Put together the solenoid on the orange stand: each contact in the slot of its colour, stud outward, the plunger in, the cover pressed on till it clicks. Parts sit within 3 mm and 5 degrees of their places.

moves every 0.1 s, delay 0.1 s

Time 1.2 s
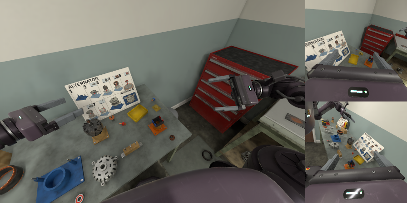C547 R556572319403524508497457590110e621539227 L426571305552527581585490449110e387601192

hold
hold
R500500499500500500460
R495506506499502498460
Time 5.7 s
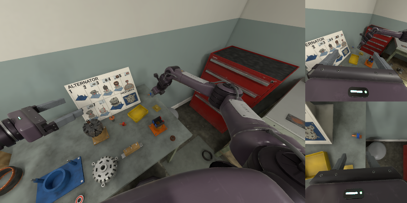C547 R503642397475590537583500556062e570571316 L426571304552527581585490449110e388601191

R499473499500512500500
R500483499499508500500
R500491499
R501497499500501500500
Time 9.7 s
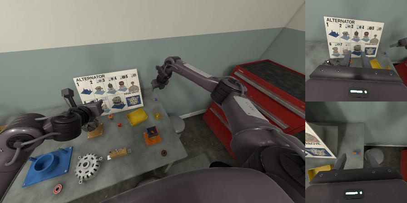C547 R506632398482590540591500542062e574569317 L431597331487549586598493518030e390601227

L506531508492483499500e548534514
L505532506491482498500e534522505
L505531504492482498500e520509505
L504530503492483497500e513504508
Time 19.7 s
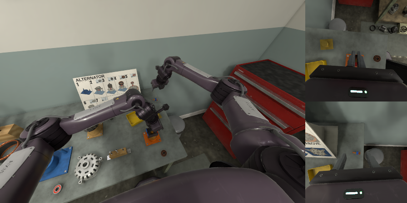C547 R506632397482590540591500542062e574569317 L512640319541591513530500405007e421578280

hold
L501502499
L501502499
L502503500
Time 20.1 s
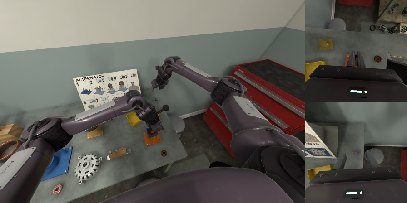C547 R506632397482590540591500542062e574569317 L513642319541591513530500405007e421578279

L502504500
L501504499
L501503499
hold
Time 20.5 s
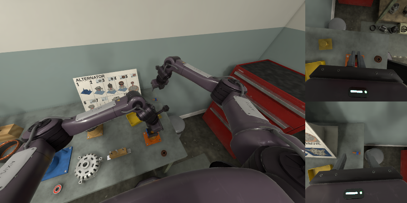C547 R506632397482590540591500542062e574569317 L513643319541590513530500405007e421579279

hold
L501506500
L501510500
L501510500
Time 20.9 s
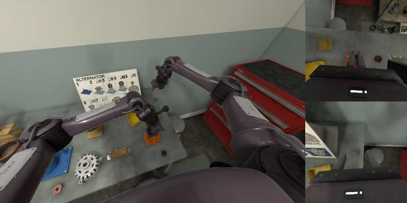C547 R506632397482590540591500542062e574569317 L513644320541591513530500405007e421580279

L501508500500500500516
L501505500
hold
hold
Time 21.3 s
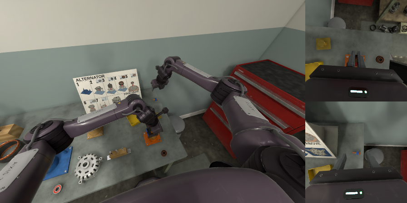C547 R506632397482590540591500542062e574569317 L513647320541590513530500405007e421581279

hold
L502501499
hold
hold
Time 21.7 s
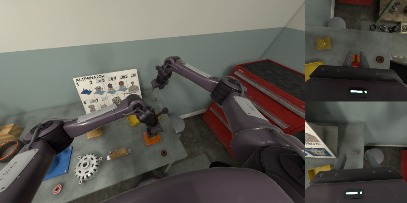C547 R506632397482590540591500542062e574569317 L513647320541590513530500405023e421581279

hold
R501510499500503500500 L501492500
R501521498500506500500 L501483500
R500533496500509500500 L498476499
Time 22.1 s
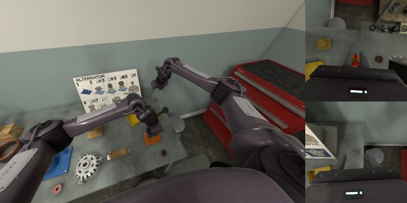C547 R506636397484590540593500538062e573570317 L513643320541590513530500405023e421579279

R499540496500512500500 L492474497500498500540
R500539498500511500500 L479478493500494500540
R500531500501509500500 L465484490500489501540e457486483
R500521501501506500500 L457489487500485500540e452486476
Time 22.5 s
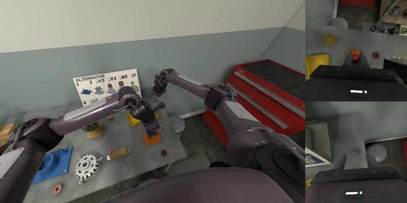C547 R505652397491590542598500522062e568577316 L503633317539591517539500408023e412574277

R500512501500503500500 L455493486499483500540
R502506500500502500500 L454497487499482500535
L454499488500481501500
L454501487500481501500
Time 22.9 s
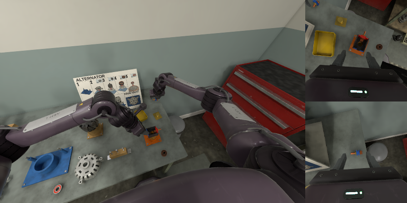C547 R505656397492590543598500519062e567579316 L482631312533590527563500422070e395572265

L454501486500481500500
L454501486500481500500
L454502486500481501500
L454502486499481501500
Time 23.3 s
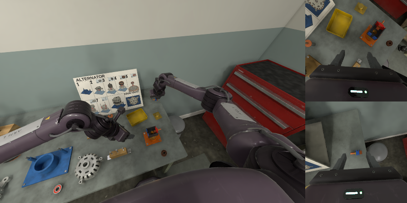C547 R505655397492590543598500519062e567579316 L461631306524590535583500444070e382571248

L454502487499482500500
L454502486500482500500
L453502485500481501500
L453501486500481501500
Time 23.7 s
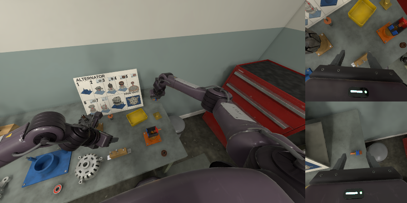C547 R506655397492590543598500519062e567579317 L439632300513590541595500470070e374567229

L454502486500481500500
L454502486500481500500
L453502485500481500500
L454501486500481500500
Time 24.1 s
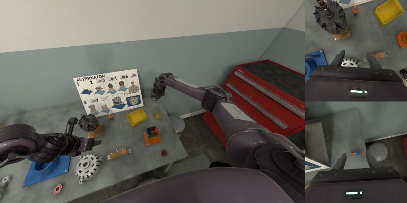C547 R506655398492590543598500519062e567579317 L418633294501590543600500498070e372561209

L454501485499481501500
L453500485499481501500
L454500485500482500500
L456500486500482500500
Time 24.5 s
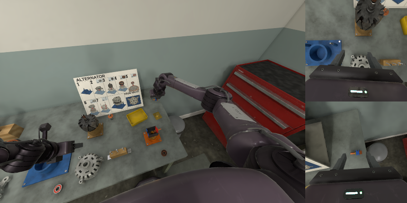C547 R506655398492590543598500519062e567579317 L396633287489591541596500527070e374555195

L460499487500483500500
L471499490500488501500
L482499493500492501500
L493500497
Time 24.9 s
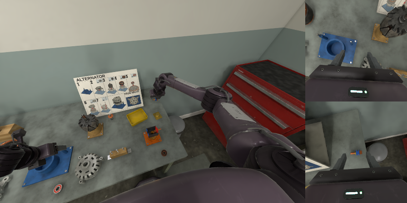C547 R506655398492590543598500519062e567579317 L382633283481590538589500545070e376551189

hold
L502500500
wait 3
R502501499 L503500500
R503502499
hold
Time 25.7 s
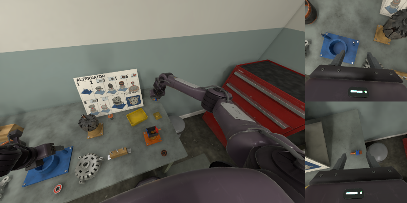C547 R506656398492590543598500519062e568579317 L381633283480590538589500546070e376551188

hold
hold
R500507501500497500500
R499513502500495501500
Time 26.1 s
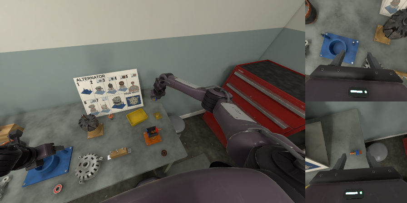C547 R506657398491590543598500520062e567579317 L381633283480590538589500546070e376551188

R499517502
R500517503501499500500
R500514501501499500500
R501508500500499500460
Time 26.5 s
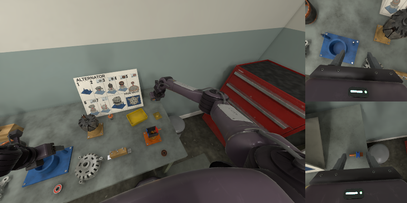C547 R505664399490590543597500524062e565581316 L381633283480590538589500546070e376551188

R502504501500500500460
R501501501500500500460
hold
R501500499500500501460
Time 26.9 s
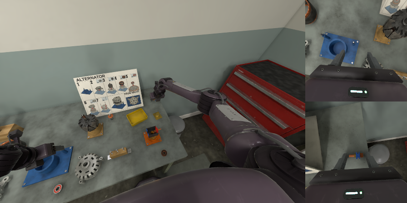C547 R505664400490590542597500524044e564581316 L381633283480590538589500546070e376551188

R501501499500500501460
R502501499500500500490
R501501499500500500490
R501501499500500500490
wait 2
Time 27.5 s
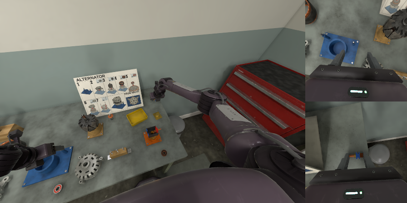C547 R505664400490590543597500524043e564581316 L381633283480590538589500546070e376551188

R501492499
R501483497
R500475489
R499472477
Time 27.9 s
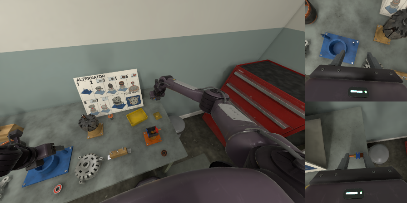C547 R505658397489590543597500524043e568579316 L381633283480590538589500546070e376551188

R496472466500499500500
R495476458
R494480453
R493483451499499500500
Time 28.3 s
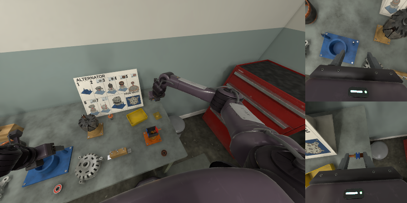C547 R502646381489590543597500525043e578578314 L381633283480590538589500546070e376551188

R493485451
R494487451500499500500
R493488450500499500500e494490506
R493488450499499500500e489479511
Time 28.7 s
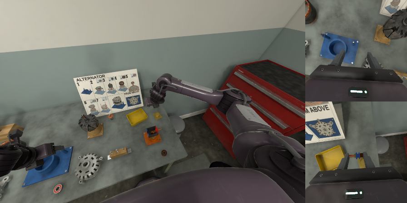C547 R498639359488589543596500527043e582576313 L381633283480590538589500546070e376551189

R493489449499499500500e485473514
R493492449499499500500e478471515
R494494449499499500500e472470515
R494495449500499500500e464469515 L503499500
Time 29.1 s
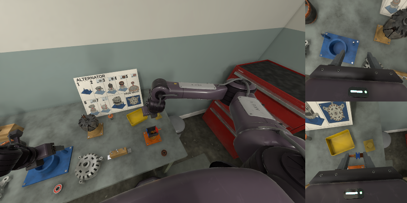C547 R494635337487590542596501529043e579564317 L381633283480590538589500546070e376551189

R494498450500499499500e455470515
R494502454499499499500e451470512 Le502500496
R496507464499499500500e453476509
R498512474e459486505
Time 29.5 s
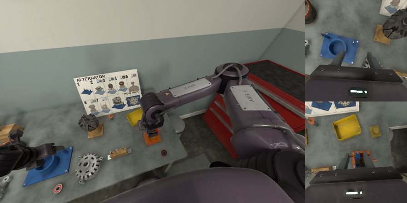C547 R491635318486590542595500530043e566552322 L381632283480590538589500546070e376552189

R500512485e468493503
R501510493e474496502
R501506498e480496501
Re483498501
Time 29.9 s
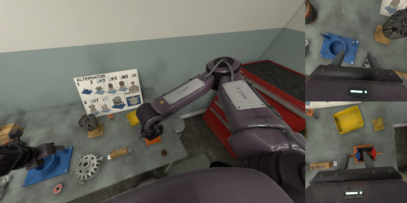C547 R491639313486590542595501530043e561550322 L382632283480590538589500546070e376552189

R502501500
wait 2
L502500500
R502501501
hold
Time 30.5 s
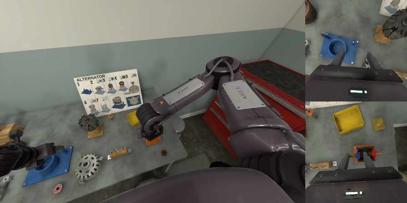C547 R491639313486590542595501530043e561550322 L381633283480590538589500546070e376552189

R502501501
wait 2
R501504500500499500500
R501507500e480496501
R502506501500499499500e479493501
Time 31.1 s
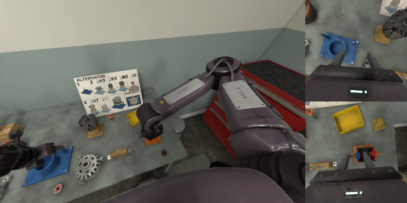C547 R491640313486590541595501531043e560549322 L381633283480590538589500546070e376552189

R502504501e482491500
R501503500e480493500
R501502500e481494500
R502502500e482493500
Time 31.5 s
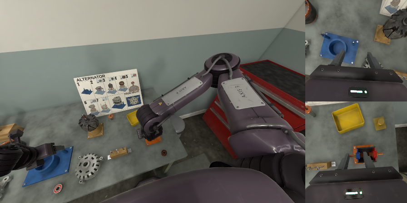C547 R490641314487590541595500531043e558546322 L381633283480590538589500546070e376551189

Re482491499
R502503500
R502504500
R502503500
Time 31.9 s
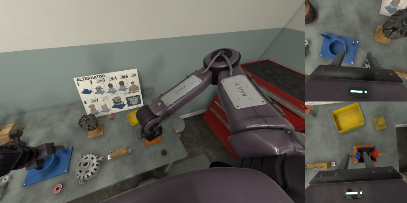C547 R491642314487590541595500531043e557544322 L381632283480590538589500546070e376551189

hold
hold
R502506500
R502510500
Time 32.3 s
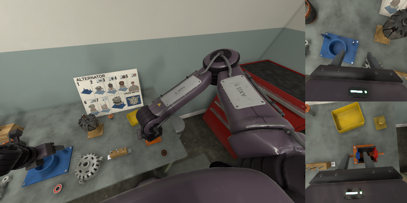C547 R491643314487590541595500531043e557545322 L381632283480590538589500546070e376552189

R502510500
R501508500500500501510
R501505500
R502503500
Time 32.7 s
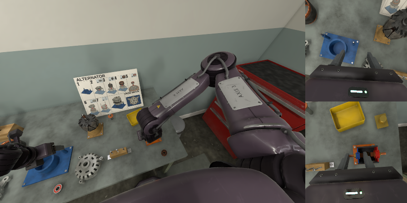C547 R491646314486590541595500531043e556547322 L381632283480590538589500546070e376552189

hold
hold
hold
hold
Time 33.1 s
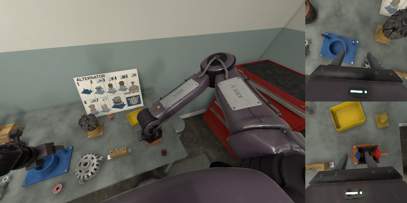C547 R491647314486590541595500531053e556547322 L381632283480590538589500546070e376552189

hold
R502492500
R501483501
R499476502500499500500
R495473504500498500481e486476496
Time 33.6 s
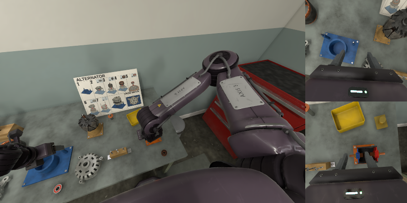C547 R490641314486590541595501531053e558543321 L381632283480590538589500546070e376552189

R482476512500493500500e483477496
R469483519500488499500e481487498
R460490524500485500500e477496499
R455495527500484501500
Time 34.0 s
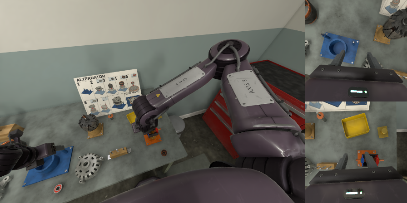C547 R480633320482590539590500543046e555537321 L381633283480590538589500546070e376552189

R455499527500483501500
R455502526501483501500
R455504526501483501500
R455506526500483501500
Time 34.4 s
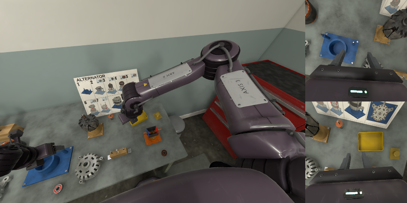C547 R459632332472590533576500565034e547539320 L382633283480590538589500546070e376552189

R455509526500483501500
R457512525500483501500e454512492
R459515523501484501500
R463517520501485501500
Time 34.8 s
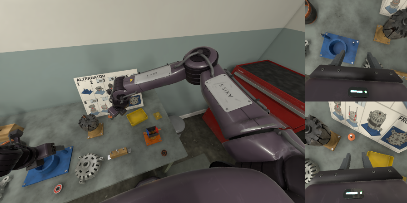C547 R439636343464590525558500582034e533544318 L382632283480590538589500546070e376552189

R471518515500487501500
R480518511500490501500
R490516506501493500500
R497512502501496500500
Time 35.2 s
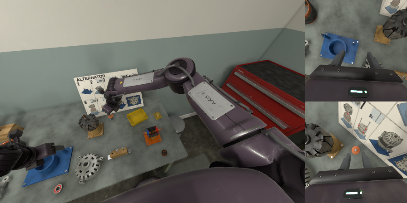C547 R427643350460590518542500591034e523551315 L382632283480590538589500546070e377551189

hold
hold
hold
hold
